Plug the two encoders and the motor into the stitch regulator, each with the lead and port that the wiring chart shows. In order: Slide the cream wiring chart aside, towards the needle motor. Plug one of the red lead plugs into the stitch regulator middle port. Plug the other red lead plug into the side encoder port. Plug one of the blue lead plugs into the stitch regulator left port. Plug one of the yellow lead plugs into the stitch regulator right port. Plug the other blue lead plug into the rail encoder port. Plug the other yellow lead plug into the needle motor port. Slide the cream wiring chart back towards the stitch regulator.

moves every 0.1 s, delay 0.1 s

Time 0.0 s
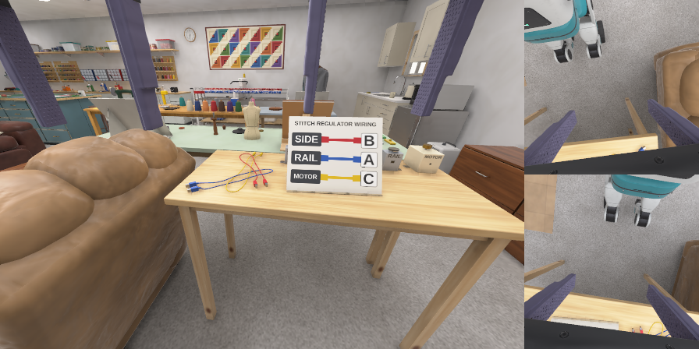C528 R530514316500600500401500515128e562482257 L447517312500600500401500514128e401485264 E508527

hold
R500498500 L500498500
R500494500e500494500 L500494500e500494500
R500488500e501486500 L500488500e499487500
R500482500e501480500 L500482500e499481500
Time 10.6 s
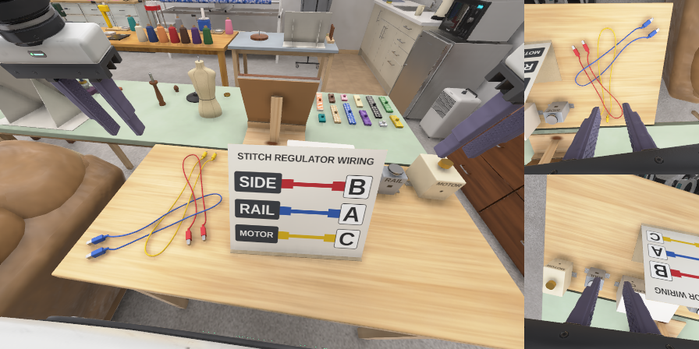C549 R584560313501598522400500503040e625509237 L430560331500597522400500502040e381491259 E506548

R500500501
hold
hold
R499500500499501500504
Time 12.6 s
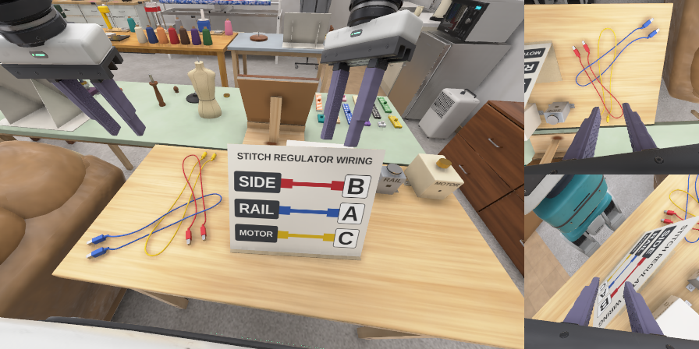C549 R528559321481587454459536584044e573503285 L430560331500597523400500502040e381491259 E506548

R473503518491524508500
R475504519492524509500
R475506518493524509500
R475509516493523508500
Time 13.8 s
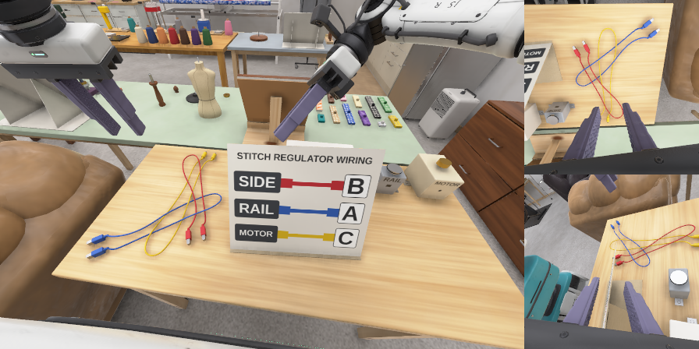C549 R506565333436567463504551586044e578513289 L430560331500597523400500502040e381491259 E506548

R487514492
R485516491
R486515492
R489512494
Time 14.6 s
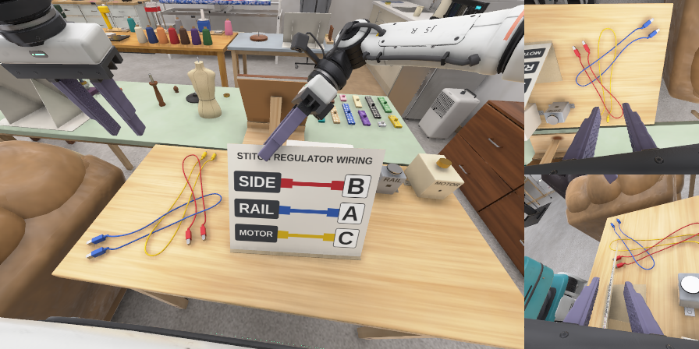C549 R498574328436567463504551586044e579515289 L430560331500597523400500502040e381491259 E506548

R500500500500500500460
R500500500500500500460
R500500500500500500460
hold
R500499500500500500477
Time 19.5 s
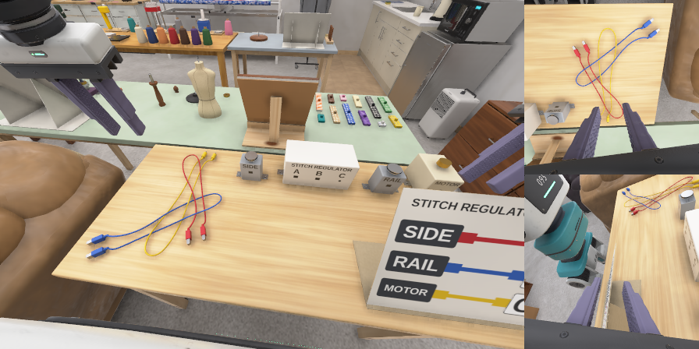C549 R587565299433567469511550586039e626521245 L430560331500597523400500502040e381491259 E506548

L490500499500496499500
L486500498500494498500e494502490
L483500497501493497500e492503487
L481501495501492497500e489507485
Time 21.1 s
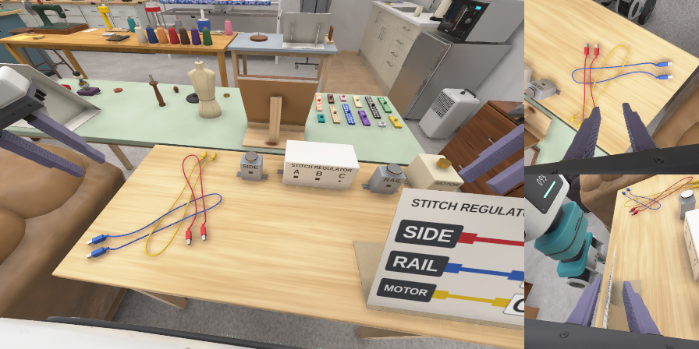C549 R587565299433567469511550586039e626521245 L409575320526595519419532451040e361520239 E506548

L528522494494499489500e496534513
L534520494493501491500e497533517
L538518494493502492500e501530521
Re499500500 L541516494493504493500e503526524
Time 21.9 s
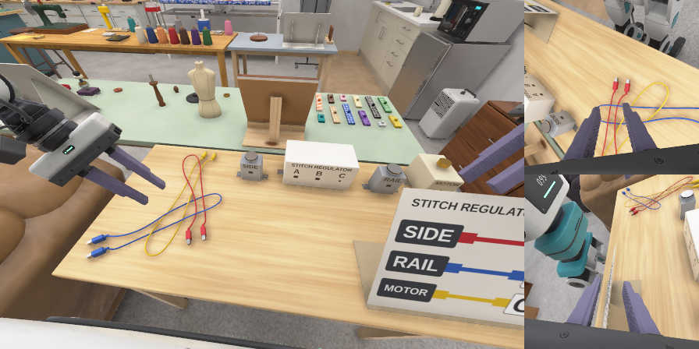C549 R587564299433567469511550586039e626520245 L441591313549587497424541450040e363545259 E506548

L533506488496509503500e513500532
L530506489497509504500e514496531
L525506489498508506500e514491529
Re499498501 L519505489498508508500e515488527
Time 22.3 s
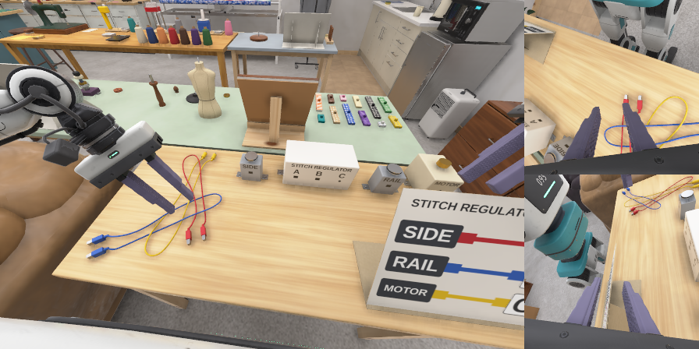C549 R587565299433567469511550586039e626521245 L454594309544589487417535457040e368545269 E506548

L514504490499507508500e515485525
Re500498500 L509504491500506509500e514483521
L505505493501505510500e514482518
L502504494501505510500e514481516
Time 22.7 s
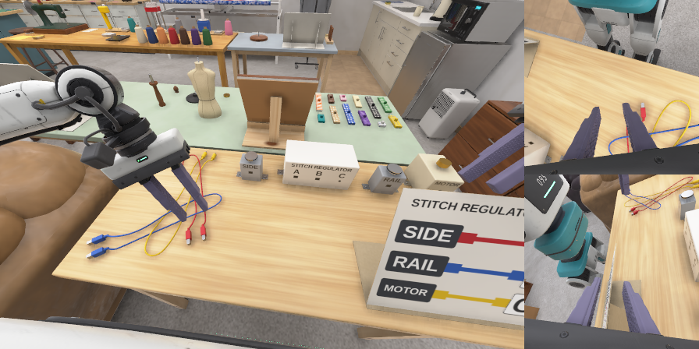C549 R587565299433567469511550586039e626520246 L461596304528594481408521467040e376536282 E506548

L499503496501504509500e513482513
L497503497501503508500e511484510
L496503498501502508500e511485509
L495502499502502507500e509486506
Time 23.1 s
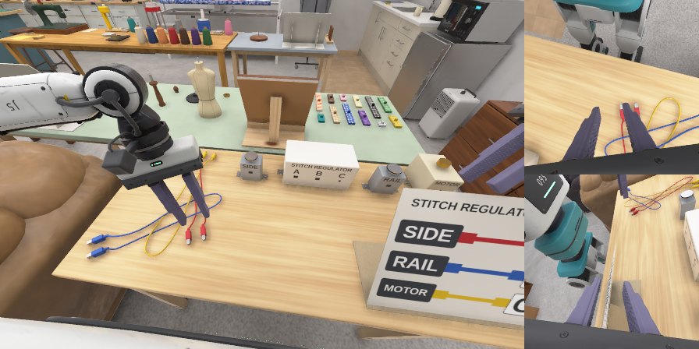C549 R587565299433567469511550586039e626520245 L460598302515597482405510472040e380531286 E506548

L495501500502501506500e507488504
L496501500501501505500e506491504
L497501500e504493502
L499500501501500502500e501497501
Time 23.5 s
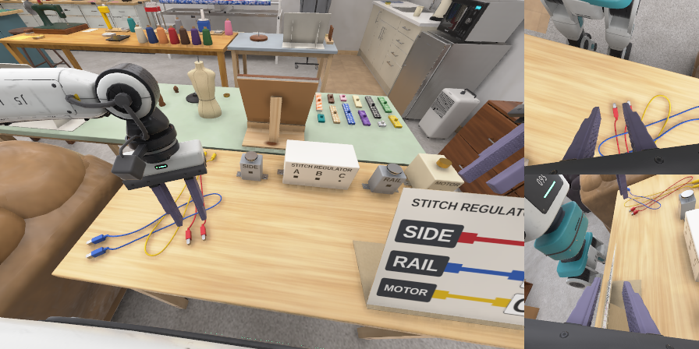C549 R587565299433567469511550586039e626520245 L458598302505599484403501474040e384525288 E506548

Le501499501
L500500499500500500500
hold
hold
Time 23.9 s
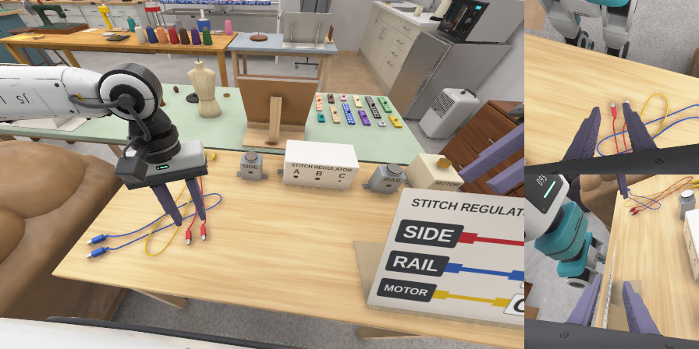C549 R587565299433567469511551586039e626520245 L458598302504599485403500474040e384524289 E506548

L500514500499500500487
L500529500499501500500
L500537500
L500538500
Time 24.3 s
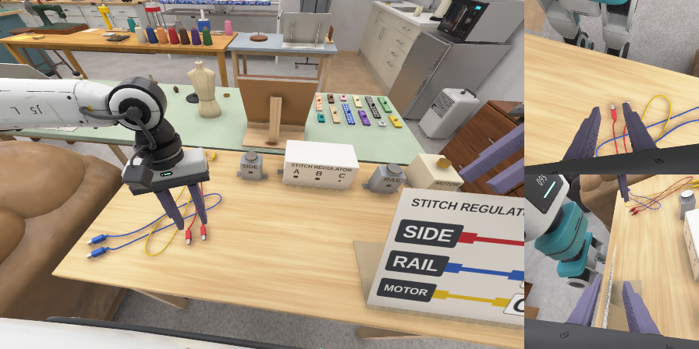C549 R587565299433567469511550586039e626520245 L458604302504599483403500475040e384527290 E506548

L499534500500501499500e501512503
L499527500
L500515500
L500505500
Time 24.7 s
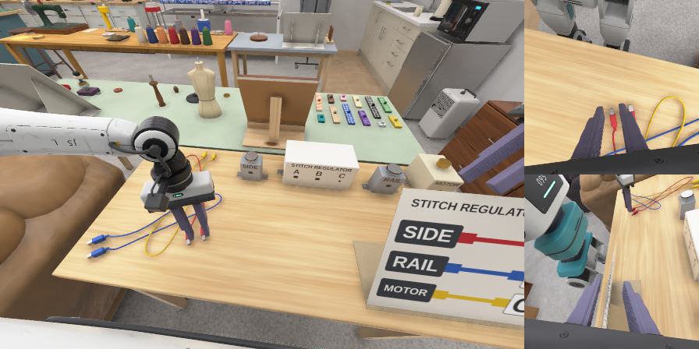C549 R587565299433567469511550586039e626520245 L458619302505598483403500476027e385533291 E506548

hold
hold
L501509500
L501518500
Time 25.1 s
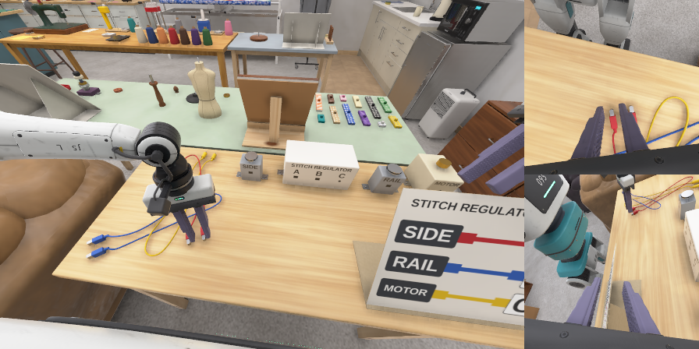C549 R587565299433567469511550586039e626520245 L458621302505598483403501476027e385534291 E506548

L500520500
L500516500
L500510500
L500506500
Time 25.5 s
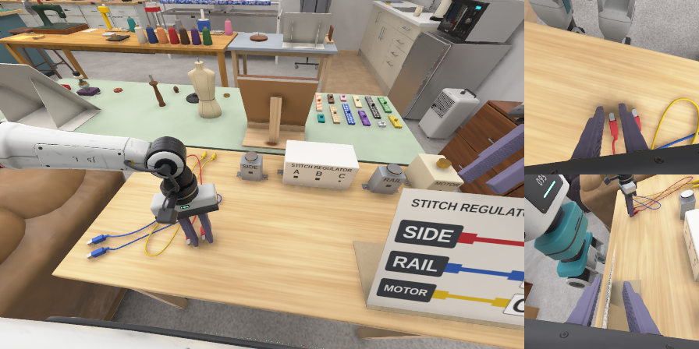C549 R587565299433567469511550586039e626520245 L458629302505598483403500476027e387537293 E506548

hold
hold
hold
L500500500500500500473
hold
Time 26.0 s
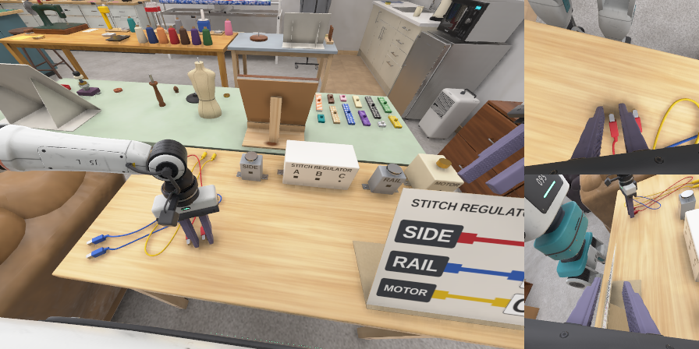C549 R587565299433567469511550586039e626520245 L458630302505598483403500476027e387538293 E506548

hold
hold
hold
hold
R498500500500498499500 L501490500500499501500
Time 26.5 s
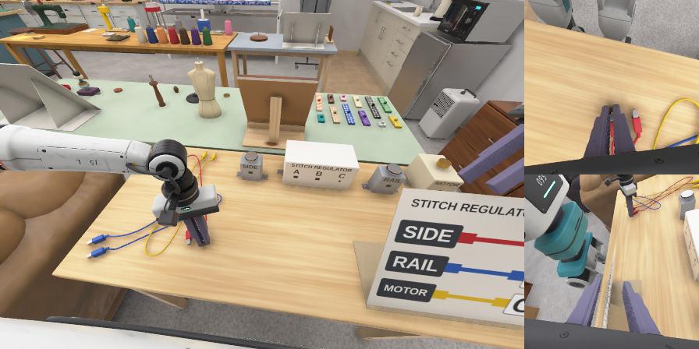C549 R587565299433567469511550586039e626520245 L458630302505598483403500476007e387538293 E506548

R496501500501496498500 L502472501499497502500
R490500500503493496500 L503459503497494503500e505479502
R483498499504489493500 L505454505496491505500
R476496498506484491500 L508460506494488507500
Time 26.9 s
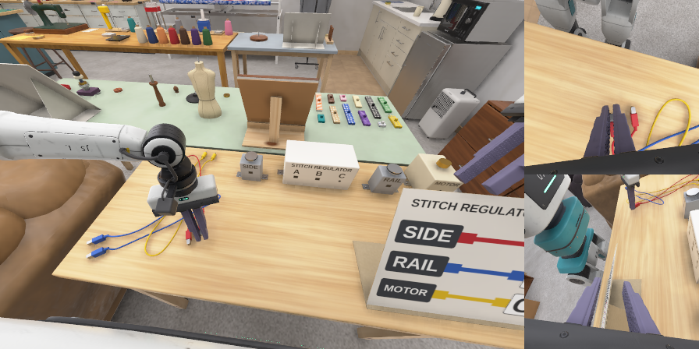C549 R584565299439571466507548588039e624517248 L459617303502598481405496469007e388530294 E506548

R471495497508480489500 L510473507492484509500
R469493498510478488500 L513486508490481509500
R470492499511479488500 L514497507489480509500
R472492499512479489500e482476510 L516505507489480508500
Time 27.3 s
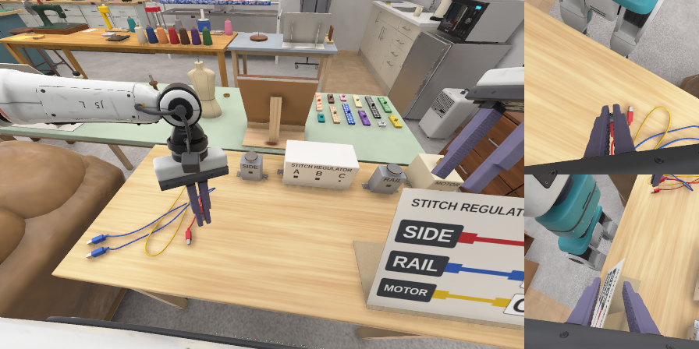C549 R573563299460583461489538592039e620511253 L463606305496595470415482451007e397527299 E506548

R474492500513479490500 L517508508488479507500
R478493501513480490500 L519507509487478507500
R482495503513481491500 L522505510487478506500e526510511
R486497505513482493500 L523502510487478505500
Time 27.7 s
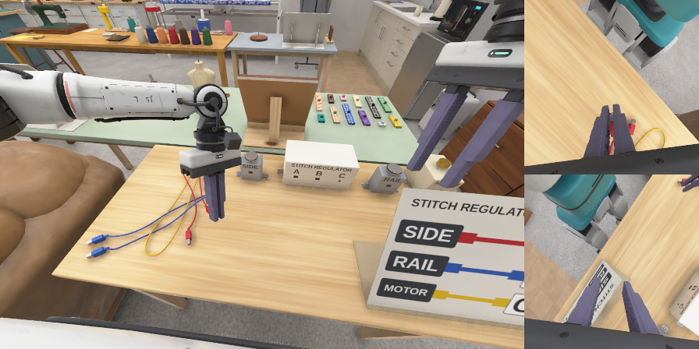C549 R561559299490595471463523590039e611500257 L472609309499586449440458431007e412532306 E506548

R488499506513484494500 L524499510487477504500
R488501507513485494500 L524497511487477503500
R487502508512486495500 L524494512487477502500
R485505509512487496500 L524492512486477500500
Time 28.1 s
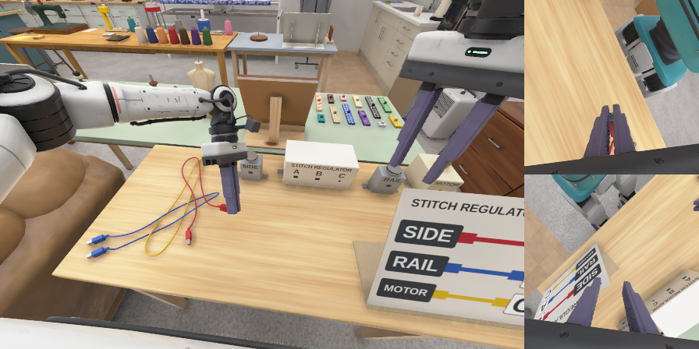C549 R556559302505599490443511581039e607496258 L482608314514574434469440426007e420539309 E506548

R482507510512488497500e491492502 L523492513486477499500
R477509511511489498500e488492505 L522491514486476499500
R473510512510489498500e486494509 L520490514486476498500
R469512513510490499500e483495512 L518490514487477498500
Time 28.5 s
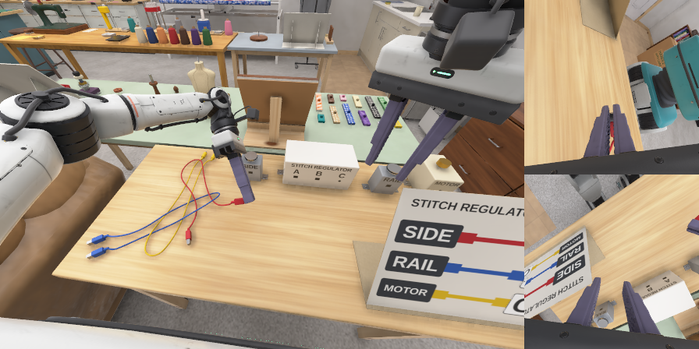C549 R548562306510599506431502572039e604494259 L491605319535561429491427433007e423544309 E506548

R465514513510491499500e479494514 L517489515487477497500
R462515514510491499500e475494516 L516488516487476495500
R459516515510491500500 L515489516487476495500
R457518515510491501500 L514489517488476494500
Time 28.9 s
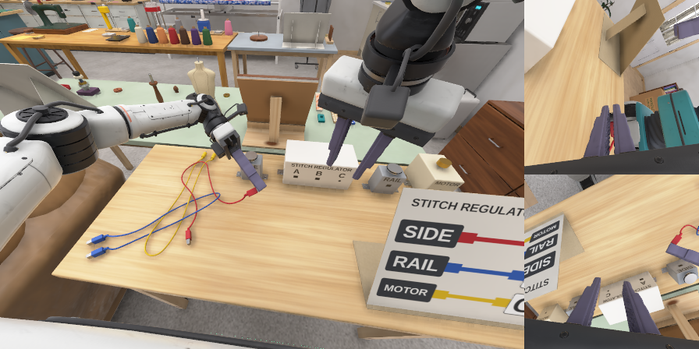C549 R533567312511597523421494561039e594491266 L499600325562545435508414449007e418549308 E506548

R456520516510492501500 L513489517489476493500
R456522517509492501500 L512489518489477493500
R458524518509493501500e464504518 L510490517490478493500e476506489
R466525518507494502500e469506515 L509491514492481494500
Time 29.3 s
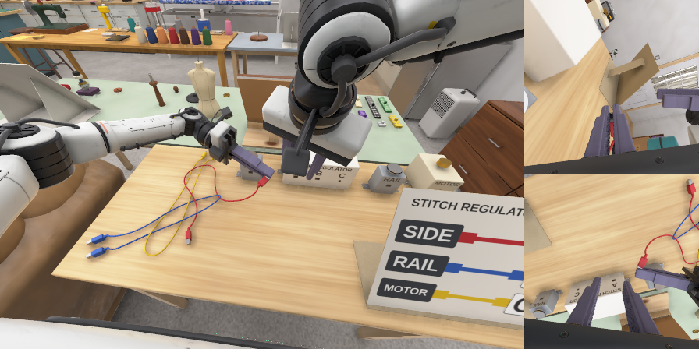C549 R512577320506592539413486548039e575492277 L506594334587526458515405472007e405554303 E506548

R476523516506496502500e477509513 L507493511494485495500
R486522514504497501500 L505495507496490496500
R495522513
R500520511
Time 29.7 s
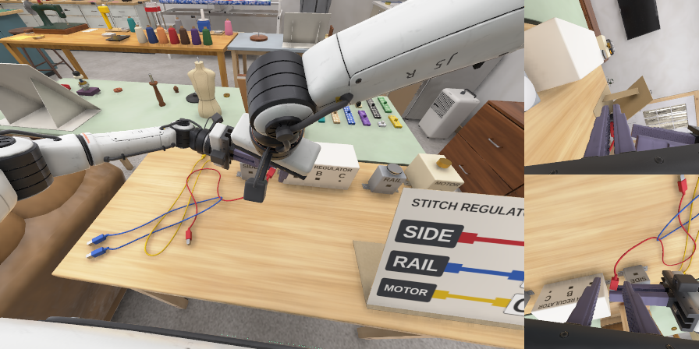C549 R503587326503589545411482542039e568495281 L508592337595518474513402482007e400555300 E506548

R501516509
R501513507 L500500500
R500509505
R500506503
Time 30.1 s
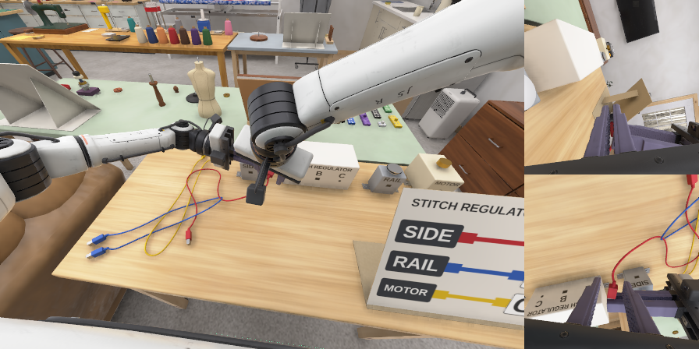C549 R503594330503589545411482541039e566500285 L508592338595517474513402483007e399555300 E506548

hold
hold
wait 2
R500499503
R500498505
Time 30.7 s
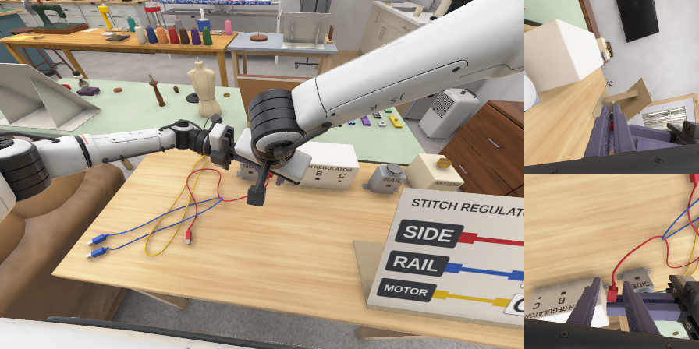C549 R503596331502589545411481541039e566501285 L508592338595517474513402483007e400555300 E506548

R500498503
R500499501
hold
hold
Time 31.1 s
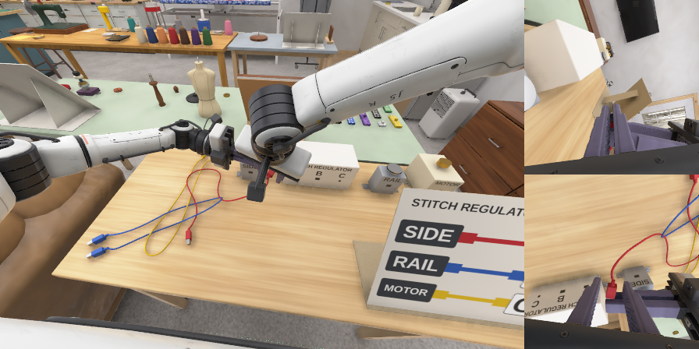C549 R503595332502589545411481541039e566501285 L508592338595517474513402483007e399555300 E506548

hold
R500500500500500500461
hold
hold
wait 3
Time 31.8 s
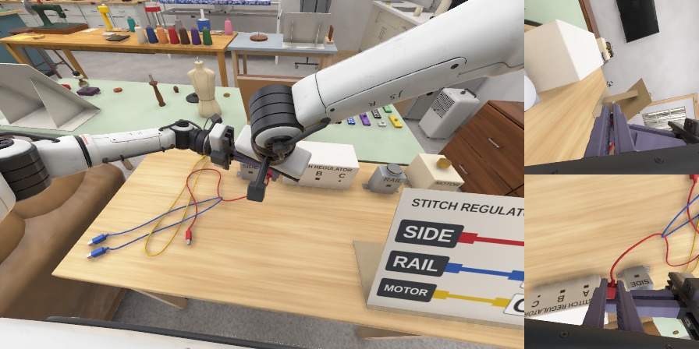C549 R503595332502589545411481542015e566501285 L508592338595517474513402483007e399555300 E506548

hold
hold
L500500500500500500520
hold
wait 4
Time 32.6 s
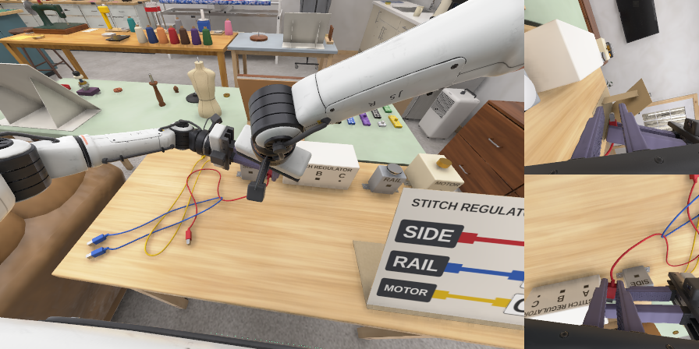C549 R503595332502589545411481541015e566501285 L508592338595517474513402483027e399555300 E506548

L498500501
L490498503
L481496505
L475495506
R502502500499499499500 L476496506
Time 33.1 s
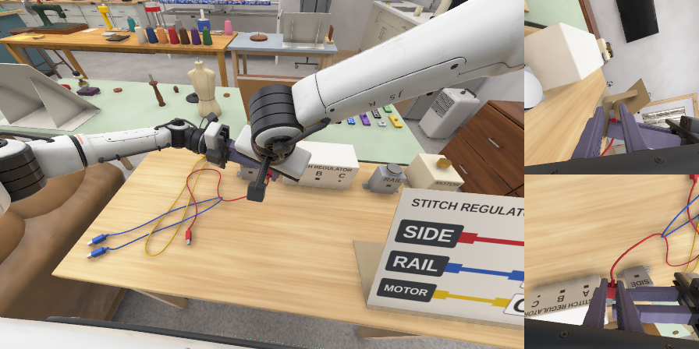C549 R503595332502589545411481541015e566501285 L504591339595517474513402483027e398555299 E506548

R508510503497494497500 L486498504
R514514504494488495500 L497499501
R519504500492484493500
R525496498492484492500
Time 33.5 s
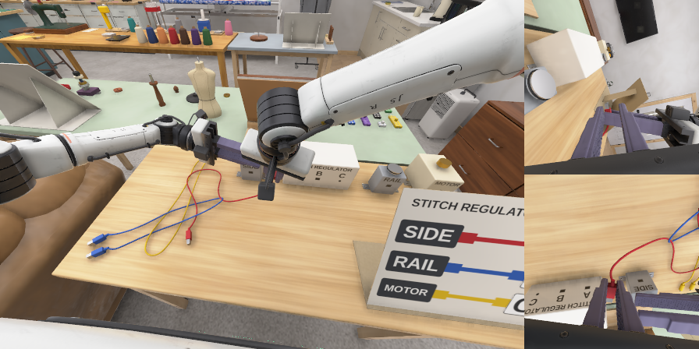C549 R507599333502592540406489531015e571503286 L498590340595517474513402483027e395554297 E506548

R533507504495488493500e522503496
R539524510497493496500e523511499
R540531511498496498500
R536530509499498498500
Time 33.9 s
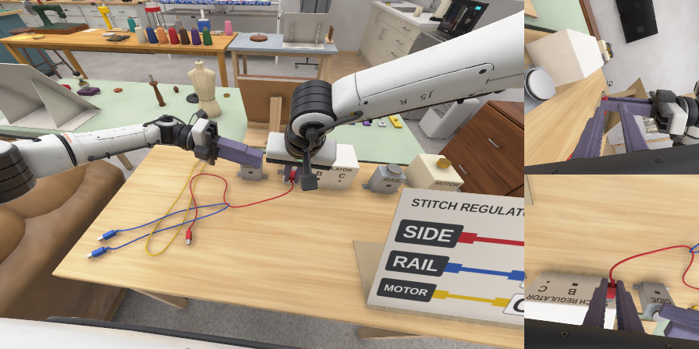C549 R520603334504594534401498517015e579506285 L498590340595517474513402483027e395554298 E506548

R530527506
R525524505500499499500
R523521504e517518499
R520519504e517521499
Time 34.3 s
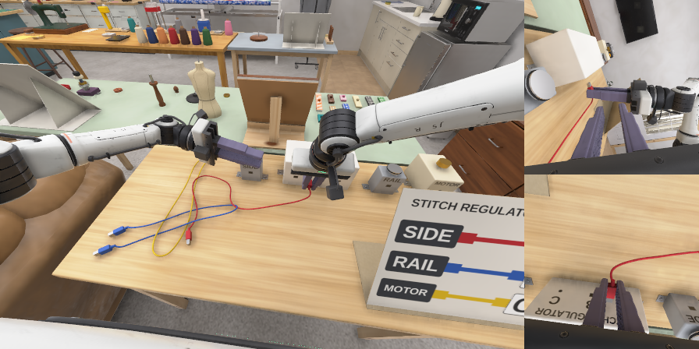C549 R533615337505594533401500514015e587513285 L498590340595517474513402483027e395554297 E506548

R516516503e514516498
R512511503e511514498
R507506501
hold
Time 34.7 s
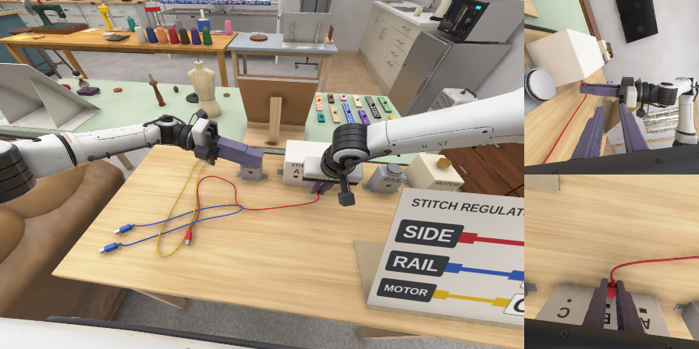C549 R541622339504594533401500514015e594520284 L498590340595517474513402483027e395554297 E506548

R500500500
hold
R500499501
R500498505
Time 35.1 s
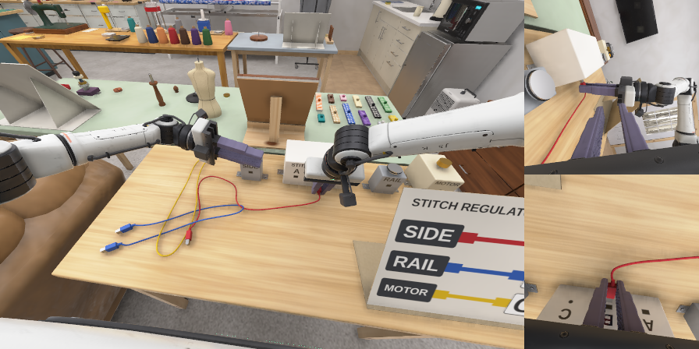C549 R541622339505594533401500514015e594521284 L498590340595517474513402483027e395554297 E506548

R500497508
R500499507
R501500505
R501500504
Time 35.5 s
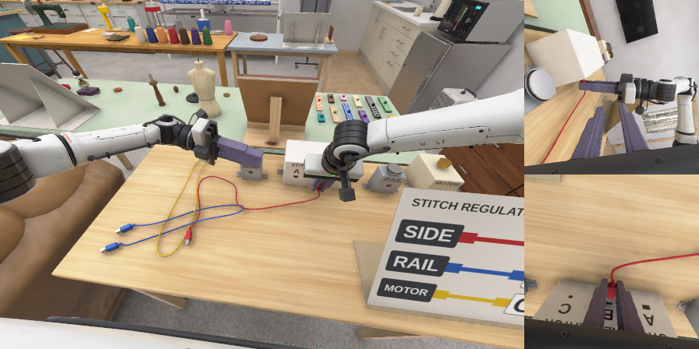C549 R541621341505594533401500514015e594521284 L498590340595517474513402483027e395554297 E506548

R501500505
R500500506
R500499506
hold
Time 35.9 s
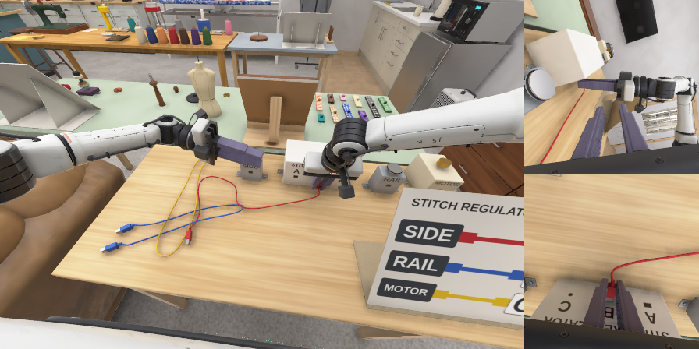C549 R542621343505595532401500514015e593521285 L498590340595517474513402483027e395554298 E506548

hold
hold
R501499505
R501499507
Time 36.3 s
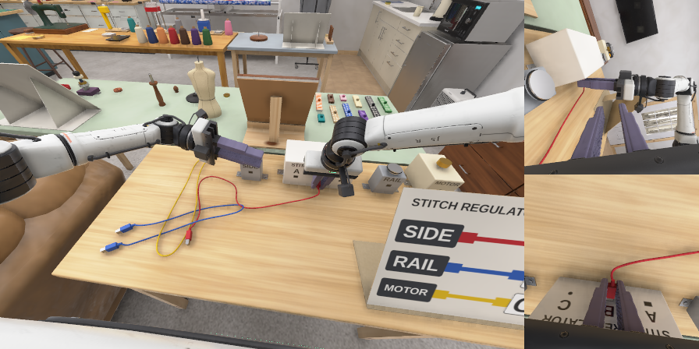C549 R542621344505595532401500514015e593522285 L498590340595517474513402483027e395554298 E506548

R501499509
R501500510
R501500511
R501500512
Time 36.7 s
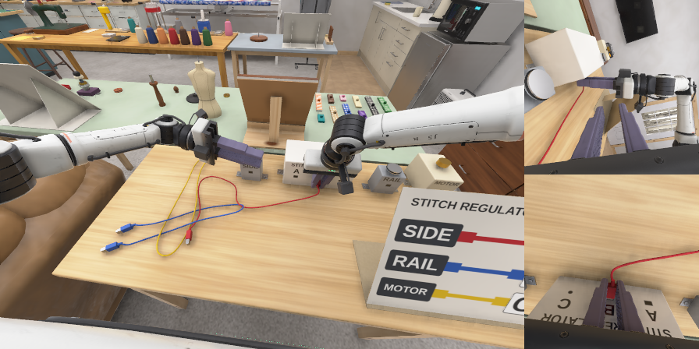C548 R542621345505595531401500514015e593522286 L498590341595517474513402482027e395554298 E506548

R501499509
hold
hold
R500500504
R500500500
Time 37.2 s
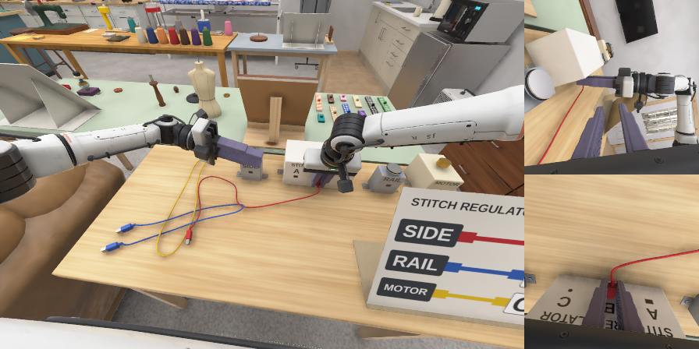C548 R542621346505595531401500514015e592522286 L498590341595517474513402482027e395554298 E506548

R499499498
R499499497
hold
R499499497
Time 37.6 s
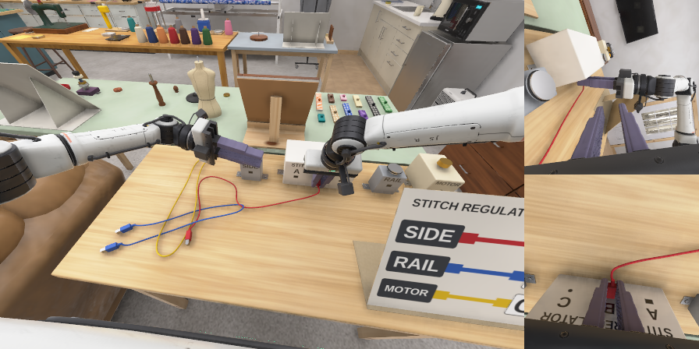C549 R542621345505594533401500514015e593522285 L498590340595517474513402483027e395554297 E506548

hold
hold
R499499496500500500513 L500500499500500500488
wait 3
R500500500
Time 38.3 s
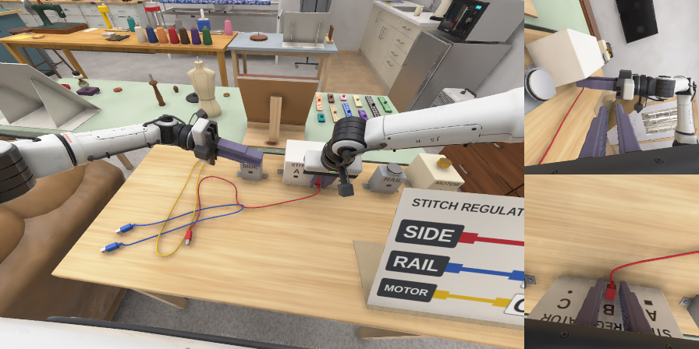C549 R542621344505594533401500514028e593522285 L498590340595517474513402483015e395554298 E506548

hold
R500494499 L491500499501500501500
R499483496 L475501496503499504500
R499474493 L466499490507498509500
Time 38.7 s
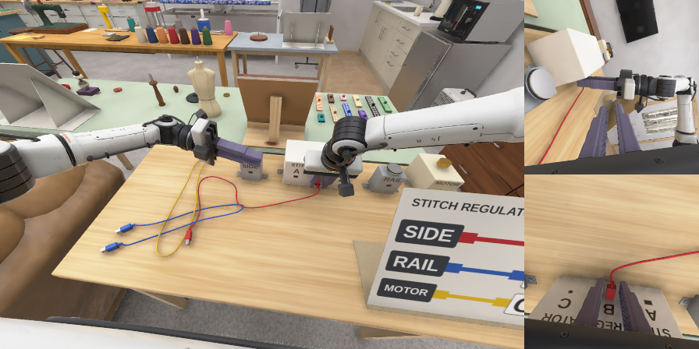C549 R542620344505594533401500514028e593521284 L496590340595518474514403482015e394554297 E506548

R498470490499499500500 L466494480510498515500
R501472491 L470495476511497520500
R505477494e503493495 L473504477511496523500e471465470
R509483500499499500500e506490492 L474515481508496524500
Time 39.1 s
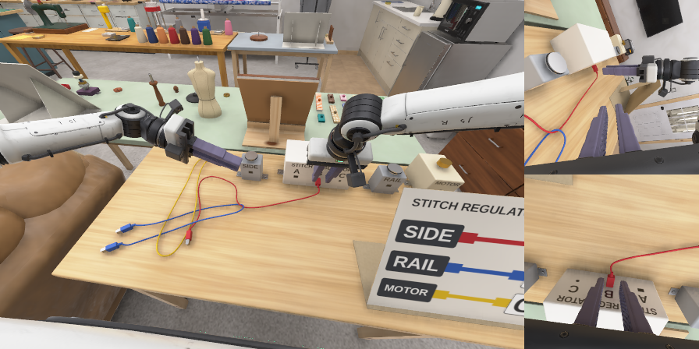C549 R541608341504594533401500513028e596515281 L482589333590540482534411470015e379543286 E506548

R510488505499499500500 L473525484505495525500
R510492508499499500500 L472530485503494525500
R508494508 L472530483501494525500
R506495507499500500500 L474528480498493525500
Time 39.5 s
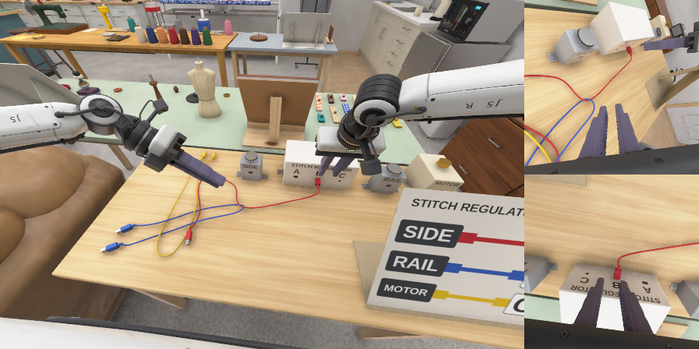C549 R545603342504595531401500512028e599512278 L470598326570571494566433467015e372533277 E506548

R504496505499500500500 L475525476496492525500
R502497503 L476521474494491525500e506490506
R500498500500499500500 L477518471492490524500
R499498499 L479517470491489523500e509495513
